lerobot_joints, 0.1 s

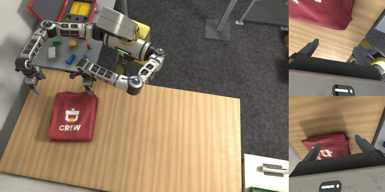R joints 117 55 -107 74 -76 91 83, 522 -375 1007, 14 6 -99, -90 -41 -15, 110. L joints 108 -1 -83 83 -79 101 21, 385 -79 1016, 10 4 -99, -90 -42 -11, 110. Torso joints 328. Base. Camera 694 425 2104, -33 -15 -93, -44 90 1
{"right_j1.pos": 117.1, "right_j2.pos": 55.4, "right_j3.pos": -106.9, "right_j4.pos": 74.2, "right_j5.pos": -76.0, "right_j6.pos": 90.8, "right_j7.pos": 83.0, "right_grip.pos": 100, "left_j1.pos": 107.9, "left_j2.pos": -1.4, "left_j3.pos": -82.8, "left_j4.pos": 83.4, "left_j5.pos": -78.8, "left_j6.pos": 100.5, "left_j7.pos": 21.0, "left_grip.pos": 100, "t1.pos": 328.2, "forward.pos": 0.0, "left.pos": 0.0, "turn_left.pos": 0.0}

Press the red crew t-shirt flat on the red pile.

{"right_j1.pos": 117.5, "right_j2.pos": 55.2, "right_j3.pos": -106.8, "right_j4.pos": 72.2, "right_j5.pos": -76.0, "right_j6.pos": 92.4, "right_j7.pos": 81.5, "right_grip.pos": 100, "left_j1.pos": 108.1, "left_j2.pos": -0.6, "left_j3.pos": -81.8, "left_j4.pos": 84.7, "left_j5.pos": -77.4, "left_j6.pos": 101.0, "left_j7.pos": 21.8, "left_grip.pos": 99, "t1.pos": 328.1, "forward.pos": -0.3, "left.pos": 0.0, "turn_left.pos": 0.0}
